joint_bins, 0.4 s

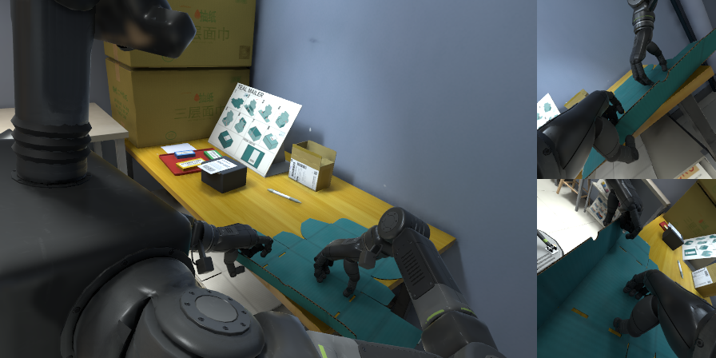R joints 73 38 -65 85 97 -72 -53, 527 -119 18, 1 -1 -100, -2 100 -1, 52, tips 15 13 124, 21 80 125, 4 80 125, -12 81 122, -28 83 109. L joints 38 35 -63 136 -9 -76 57, 429 40 27, 42 -15 -90, -85 29 -44, 28, tips 16 -17 106, 16 -77 108, 6 -43 74, -10 -40 66, -21 -39 60. Torso joints 181. Base. Camera -44 -362 549, 70 57 -43, 67 -74 10

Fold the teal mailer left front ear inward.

128 128 128 128 128 128 128 147 128 128 128 127 129 127 128 128 128 128 128 128 128 128 128 143 176 130 112 170 222 115 73 128 128 128 128 128 128 128 128 128 128 128 128 128 128 128 128 128 128 128
